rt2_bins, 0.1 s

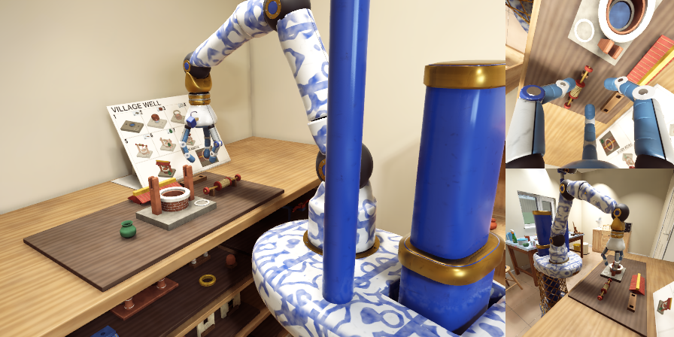R 509 66 999, 0 0 -100, 97 25 0, 49, tips 0 -32 146, 28 17 146, -28 17 146. Base. Camera -414 589 1287, 76 -58 -30, -61 -79 -3

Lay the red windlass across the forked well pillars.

0 132 115 116 128 128 128 166 128 128 128 128 128 128 128 128 128 128 128 128
